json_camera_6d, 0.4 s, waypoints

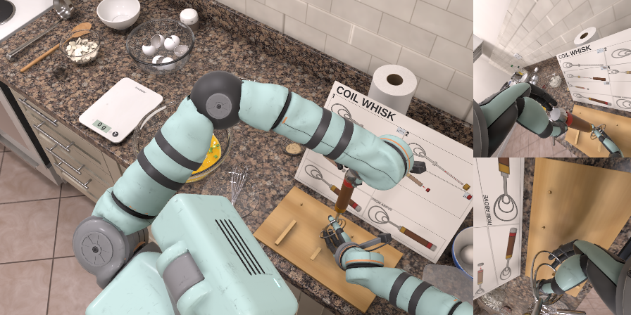R 227 168 1243, -31 -70 65, 6 66 75, 41, tips 15 14 105, 19 72 106, 4 64 107. L 228 32 1034, 3 58 81, 31 77 -56, 34, tips 13 -16 104, 18 -62 105, 3 -62 105. Base. Camera 1197, -2 -58 -81
{"right": {"position": [0.227, 0.168, 1.243], "rotation": [0.948, -0.271, 0.166, 0.059, 0.664, 0.746], "gripper": 0.041, "thumb": [0.015, 0.014, 0.105], "index": [0.019, 0.072, 0.106], "middle": [0.004, 0.064, 0.107]}, "left": {"position": [0.228, 0.032, 1.034], "rotation": [0.951, -0.268, 0.156, 0.309, 0.769, -0.560], "gripper": 0.034, "thumb": [0.013, -0.016, 0.104], "index": [0.018, -0.062, 0.105], "middle": [0.003, -0.062, 0.105]}, "base": [0.000, 0.000, 0.000]}

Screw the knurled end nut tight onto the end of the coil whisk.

{"right": {"position": [0.225, 0.166, 1.243], "rotation": [0.948, -0.272, 0.164, 0.062, 0.665, 0.744], "gripper": 0.027, "thumb": [0.015, 0.031, 0.103], "index": [0.018, 0.061, 0.106], "middle": [0.004, 0.055, 0.105]}, "left": {"position": [0.226, 0.031, 1.034], "rotation": [0.950, -0.268, 0.159, 0.310, 0.770, -0.558], "gripper": 0.034, "thumb": [0.013, -0.017, 0.104], "index": [0.018, -0.062, 0.105], "middle": [0.003, -0.062, 0.105]}, "base": [0.000, 0.000, 0.000]}
